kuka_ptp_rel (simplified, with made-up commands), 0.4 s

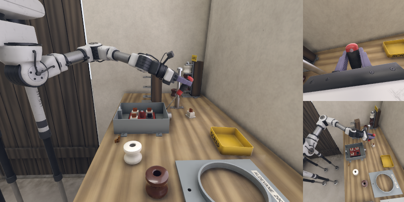R joints -68 102 94 112 146 45 -79, 895 96 180, 92 2 -38, 2 -100 0, 32. Torso joints 608. Base. Camera 706 -598 330, 2 94 -33, 100 -2 1

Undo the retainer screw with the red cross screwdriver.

PTP_REL {A1 -3.06, A2 6.02, A3 -6.89, A4 0.95, A5 -28.05, A6 5.85, A7 16.27}
GRIP(29.1)
